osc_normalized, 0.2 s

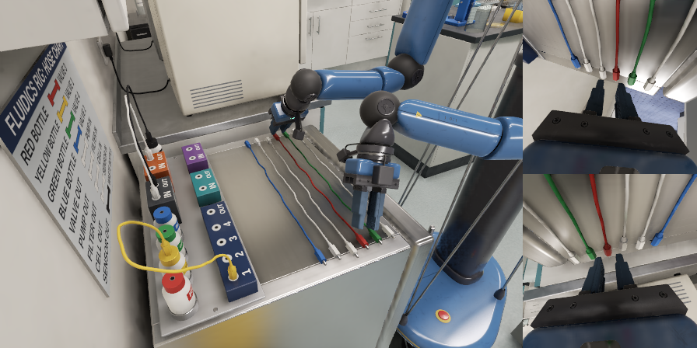R 494 -315 42, 11 -59 -80, 99 7 9, 23. L 488 123 51, 36 49 -79, -93 20 -30, 23. Base. Camera 799 458 517, -23 -75 -62, -94 35 -7

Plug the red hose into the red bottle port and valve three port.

[0.002, -0.001, -0.020, 0.007, 0.037, -0.023, 0.50, 0.008, -0.003, -0.038, 0.022, 0.159, 0.108, 0.50, 0.000, 0.000, 0.000]
